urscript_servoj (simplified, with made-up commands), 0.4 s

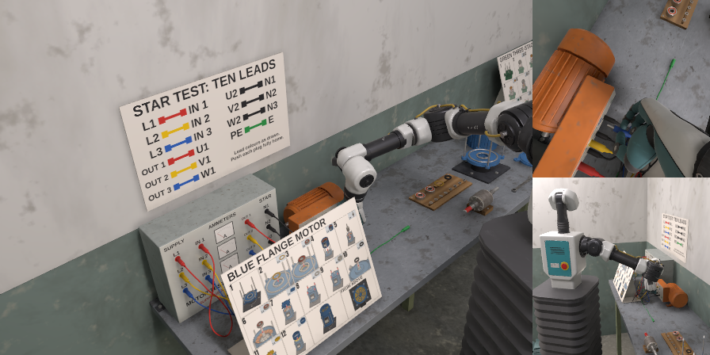R joints -10 69 99 -125 78 -3, 372 -467 97, 68 0 -73, -69 -31 -65, 0, tips 18 38 105, 19 57 107, 6 46 62, -10 43 55, -22 42 51. Torso joints 448. Base. Camera 763 639 1004, -15 -84 -52, -97 24 -9
servoj([-0.1786, 1.1986, 1.7271, -2.1852, 1.3547, -0.0597])
rq_move(255)
set_thumb([0.018, 0.038, 0.105])
set_index([0.019, 0.057, 0.107])
set_middle([0.006, 0.046, 0.062])
set_ring([-0.010, 0.043, 0.055])
set_little([-0.022, 0.042, 0.051])
set_torso([0.448])
set_base([0.000, 0.000, 0.0000])

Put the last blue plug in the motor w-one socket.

servoj([-0.1668, 1.1962, 1.7076, -2.1838, 1.3543, -0.0786])
set_thumb([0.019, 0.045, 0.102])
set_index([0.020, 0.050, 0.103])
set_ring([-0.010, 0.044, 0.055])
set_little([-0.021, 0.042, 0.051])
set_base([0.000, 0.000, -0.0001])
